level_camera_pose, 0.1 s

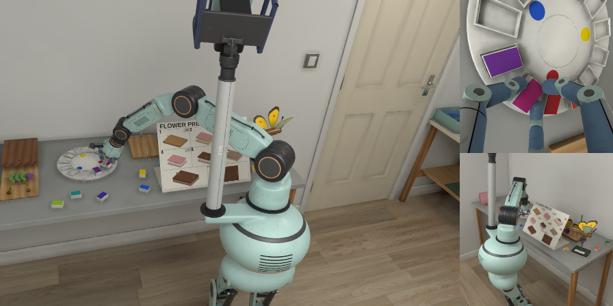R -437 1063 1500, -42 87 27, 11 -25 96, 25, tips 0 -22 147, 14 8 145, -20 12 147. Base. Camera 1113, 7 54 84, 99 -12 0
R391766625458587527511475596025t500500500i500500500m500500500 B500500500

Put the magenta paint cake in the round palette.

R391767625458587527511475596010t500506498m506492497
